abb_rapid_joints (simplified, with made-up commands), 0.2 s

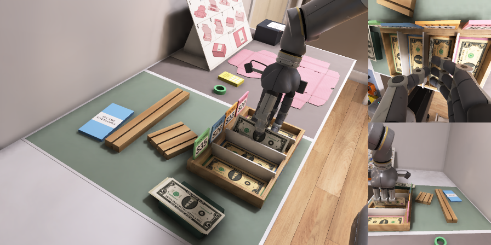R joints 23 18 -20 113 2 76 18, 431 -219 79, 2 32 -95, -8 -94 -32, 0, tips 0 -11 175, 30 11 178, 0 12 178, -30 11 178. Torso joints 599. Camera 330 522 602, 33 -73 -60, -87 -48 10
MoveAbsJ [22.7,17.8,-20.1,113.1,2.0,75.6,18.1], v10, fine, tool0;
g_MoveTo 0.0;
Set_thumb [0.0,-11.2,174.6];
Set_index [30.3,11.1,178.1];
Set_middle [0.0,12.0,177.9];
Set_ring [-30.3,11.2,178.0];
Set_torso [598.8];

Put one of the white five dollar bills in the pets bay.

g_MoveTo 43.9;
Set_thumb [0.0,-39.7,175.7];
Set_index [30.3,32.5,178.1];
Set_middle [0.0,32.9,177.6];
Set_ring [-30.3,31.2,177.9];
